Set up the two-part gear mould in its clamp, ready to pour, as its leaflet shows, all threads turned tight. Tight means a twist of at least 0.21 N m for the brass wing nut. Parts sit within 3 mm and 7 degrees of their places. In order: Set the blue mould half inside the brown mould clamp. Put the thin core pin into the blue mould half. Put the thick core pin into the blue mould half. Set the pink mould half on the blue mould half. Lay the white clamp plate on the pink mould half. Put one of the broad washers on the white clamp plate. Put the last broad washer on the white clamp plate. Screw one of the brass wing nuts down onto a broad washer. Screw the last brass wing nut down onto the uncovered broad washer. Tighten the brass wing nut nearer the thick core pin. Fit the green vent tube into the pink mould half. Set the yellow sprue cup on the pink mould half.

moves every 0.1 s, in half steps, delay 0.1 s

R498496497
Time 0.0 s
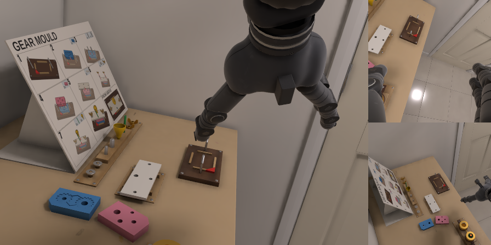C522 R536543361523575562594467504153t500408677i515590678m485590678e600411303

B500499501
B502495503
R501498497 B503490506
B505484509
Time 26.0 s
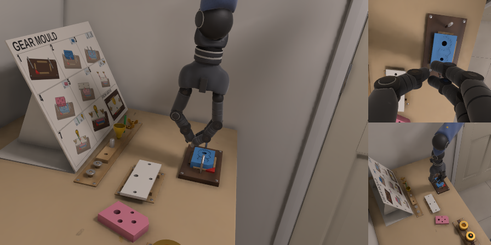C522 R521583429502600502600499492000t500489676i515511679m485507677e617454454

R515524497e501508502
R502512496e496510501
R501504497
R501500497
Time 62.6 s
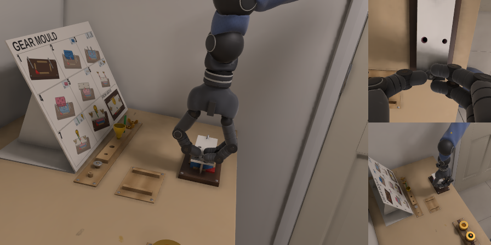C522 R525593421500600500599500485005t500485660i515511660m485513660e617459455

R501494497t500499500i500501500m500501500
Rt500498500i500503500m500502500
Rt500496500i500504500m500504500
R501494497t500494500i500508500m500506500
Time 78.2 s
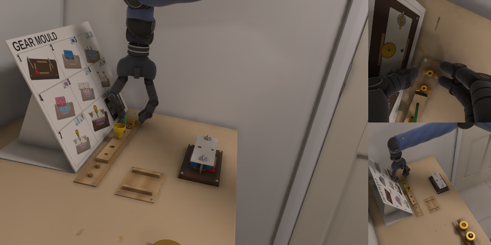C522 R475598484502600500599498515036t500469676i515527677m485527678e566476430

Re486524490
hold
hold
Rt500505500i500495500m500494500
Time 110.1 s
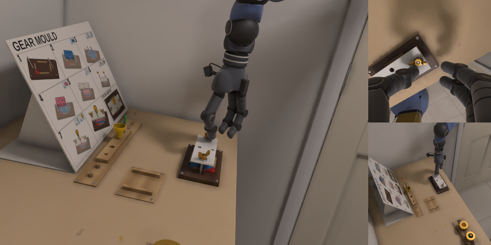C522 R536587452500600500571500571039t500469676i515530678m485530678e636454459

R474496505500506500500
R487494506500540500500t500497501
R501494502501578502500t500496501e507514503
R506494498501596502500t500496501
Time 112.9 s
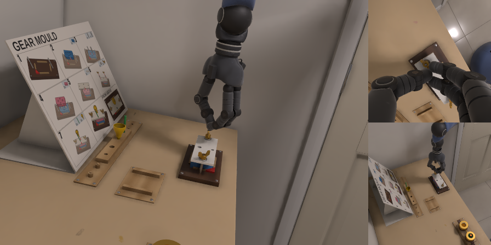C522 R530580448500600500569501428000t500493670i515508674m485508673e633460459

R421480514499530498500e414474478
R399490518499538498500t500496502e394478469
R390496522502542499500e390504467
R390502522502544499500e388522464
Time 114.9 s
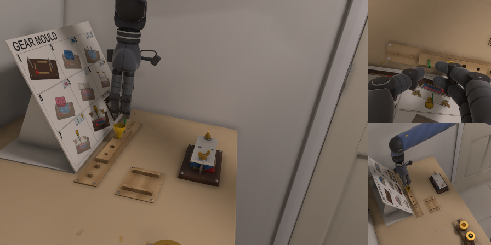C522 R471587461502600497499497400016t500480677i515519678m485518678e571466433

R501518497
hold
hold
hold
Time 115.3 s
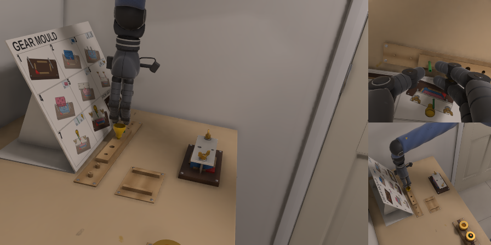C522 R471590461502600497499497400016t500480677i515519678m485518678e571469433

Rt500504500i500497500m500496500
Rt500505500i500496500m500495500
Rt500505500i500496500m500495500
Rt500505500i500496500m500495500
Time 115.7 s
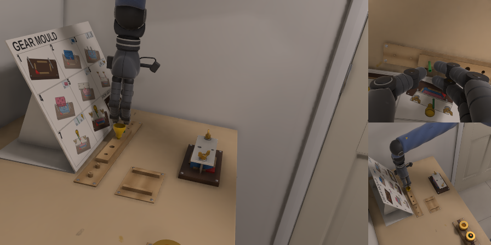C522 R471590461502600497499498400009t500484677i515516678m485515678e571469433

Rt500505500i500496500m500495500
Rt500505500i500496500m500495500
R502494496t500505500i500496500m500495500
R502482496t500503500i500496500
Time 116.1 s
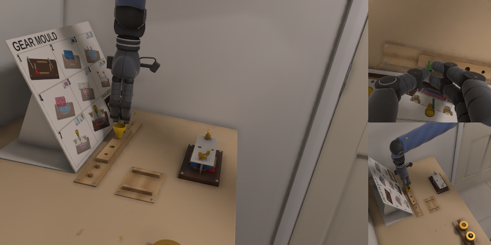C522 R471590461502600497499498400000t500489677i515512678m485509678e571469433

R502470496t500502499i500499499m500499499
R512466492500494500500t500502498i500498499m500499499
R525472486500484500500t500504498i500496498m500498499
R547474477501466502500i500496499
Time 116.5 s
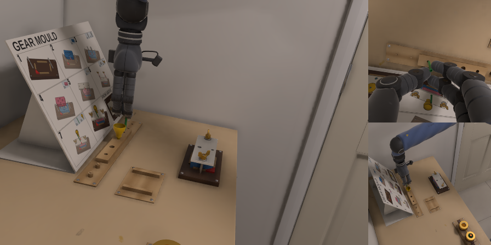C522 R473585460502600498502498400000t500491676i515512678m485507678e573466434

R572474465501448502500e567458540
R595472455500432500500e583448543
R606474447500420500500e590448542
R614476444500416500500e592452538
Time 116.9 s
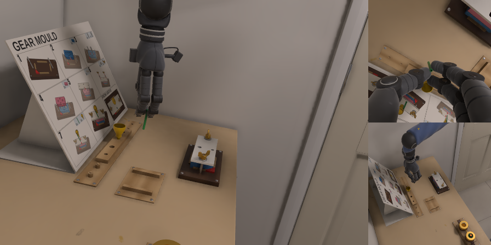C522 R489580453502600500542499409000t500491676i515511678m485506677e588456443

R614476444499416498500e590456532
R614476444499416498500e587460527
R612476445499416496500e584464522
R605480448499422496500
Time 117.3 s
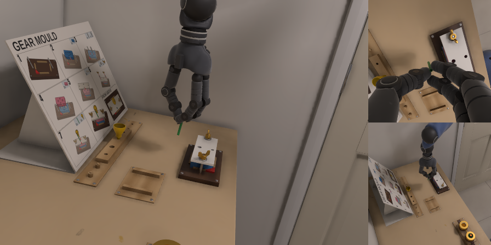C522 R513576442501600502587500450000t500491676i515511678m485506677e609445450

R595488452499428496500e576508524
R572498465498446497500
R546510479498466497500
R521512489499484498500
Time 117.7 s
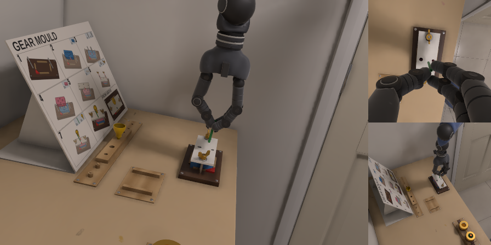C522 R531574434502600502600498494000t500491676i515511678m485506677e625444455

R506508494
R501504497
R501502497499500498500
hold
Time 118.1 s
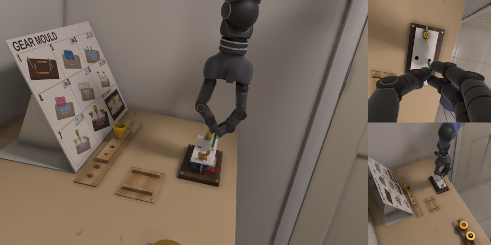C522 R532577433502600502600498498000t500491676i515511678m485506677e627445455

hold
R501500497505500497500
R498502497510500493500
R495500496509500492500
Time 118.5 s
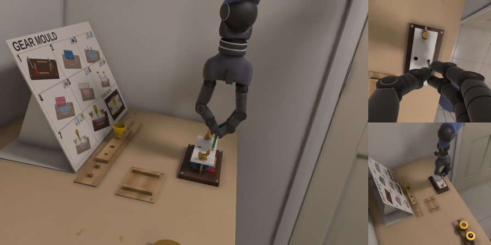C522 R532577433504600504600496498000t500491676i515511678m485506677e625445455

R498498497506500494500
R501498497
R503500498
hold
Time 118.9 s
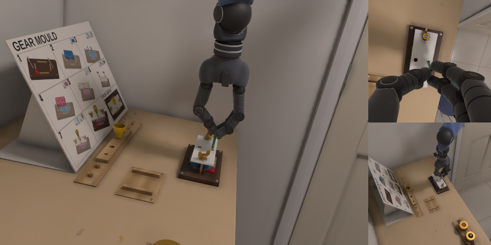C522 R532578433508599507600493498000t500491676i515511678m485506677e620444453

hold
hold
hold
Rt500502499i500495498
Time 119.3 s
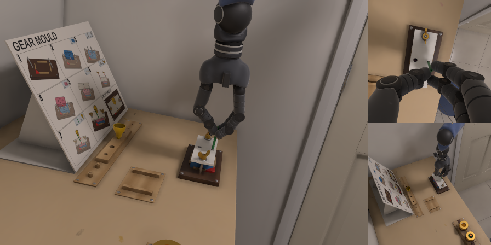C522 R532578433508599507600493498000t500491676i515511678m485506677e619444453

hold
hold
R501498497
R501500497
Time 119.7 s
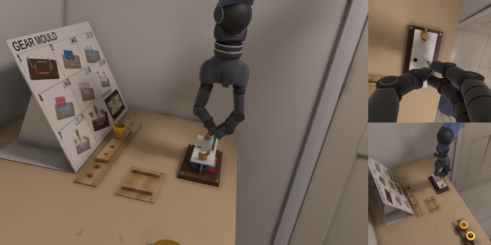C522 R532578433508599507600493498000t500491676i515511678m485506677e620444453

R501502497
R501504497
R501504497
R501500497
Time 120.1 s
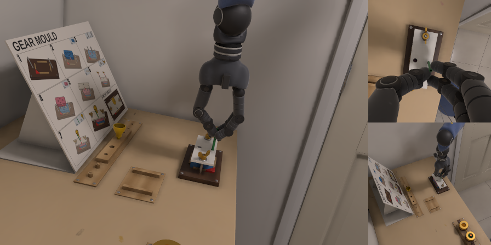C522 R532579433508599507600493498000t500491676i515511678m485506677e619444453

hold
hold
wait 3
R500500500
R500504500
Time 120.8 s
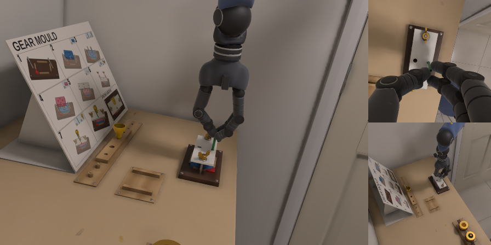C522 R532579433508599507600493498000t500491676i515511678m485506677e619445453

R502506499
R501502497
hold
hold
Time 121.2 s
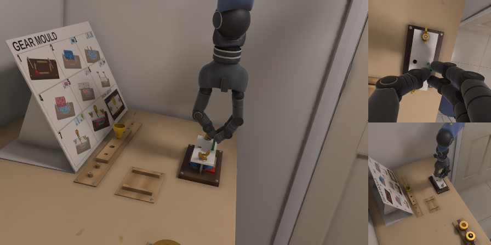C522 R532581434508599507600493498000t500491676i515511678m485506677e619445453

hold
R501504497
R501508497
R502510499
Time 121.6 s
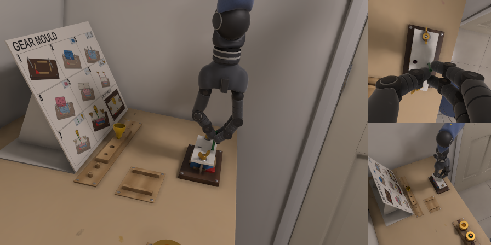C522 R532582433508599507600493498000t500491676i515511678m485506677e619446453

R502510499
R501506497
hold
hold
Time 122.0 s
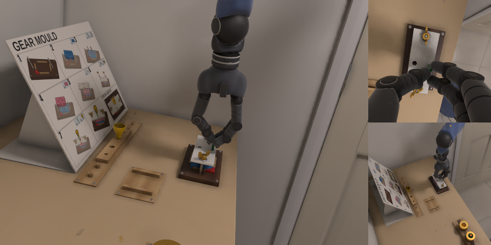C522 R532584434508599507600493498000t500491676i515511678m485506677e618447454

hold
Rt500501500i500498499
R501494497t500500499i500499500m500499500
Rt500498500i500502500m500502500
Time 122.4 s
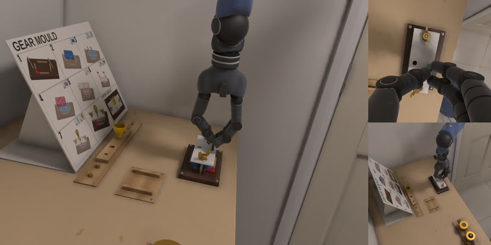C522 R532584434508599507600493498000t500490677i515511678m485506677e618447454

Rt500497500i500503500m500503500
Rt500496500i500504500m500505500
R501492497t500492500i500508500m500510500
R501478497t500485500i500515500m500518501
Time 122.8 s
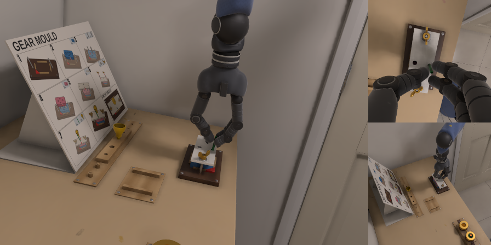C522 R532583434508599507600493498003t500487676i515514678m485509677e618447454

R501462497t500482500i500518500m500521501
R501458497i500512500e504476495
R492462498503496501500e499480496
R467470505506484506500t500497500e488488493
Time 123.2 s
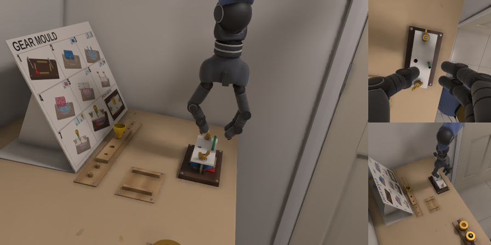C522 R531577434507599508600493498039t500469677i515531678m485530678e620443453

R440480511512470511500e473488489
R412492519520456513500e462502489
R394502524527448516500e455530494
R385514525531444515500e448536491
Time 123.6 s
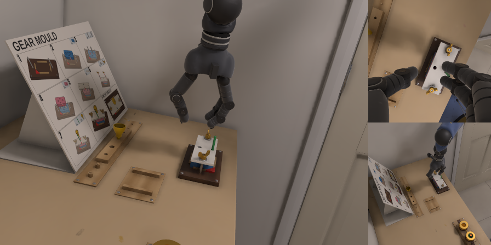C522 R517574437497598518597499523042t500467677i515532678m485532678e614441451

R385518525533444514500e450546492
R385518525537444512500e448548491
R386520527540446510500e441536483
R389520525542450509500e438530478
